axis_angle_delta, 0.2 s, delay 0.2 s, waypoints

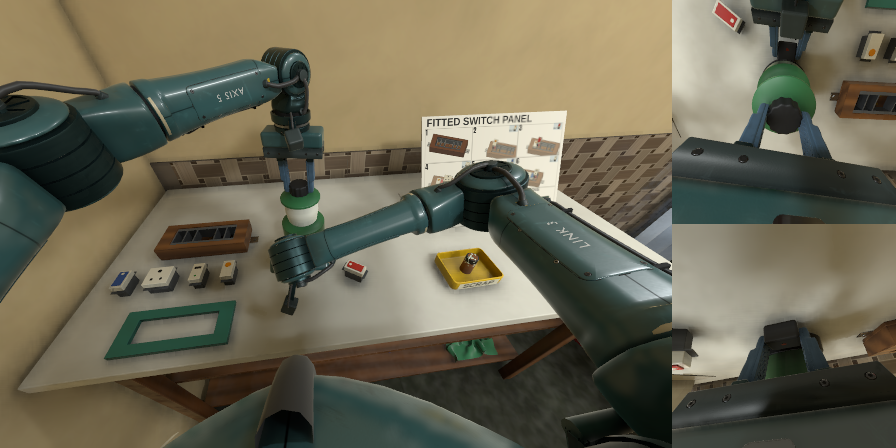R 481 8 821, 64 -5 -76, 7 100 -1, 40. L 553 3 982, 0 1 -100, 19 98 1, 41. Base. Head -9 41. Camera 113 -13 1251, 74 -11 -66, -15 -99 0

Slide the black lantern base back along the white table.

right position: 0.0 -0.1 0.1; rotation: -0.61 0.43 0.67 0.1; gripper: 3.1
left position: -0.1 0.0 0.1; rotation: -0.01 0.00 -1.00 4.7; gripper: 3.2
base: 0.1 0.0 0.0
head: 0.1 -0.1
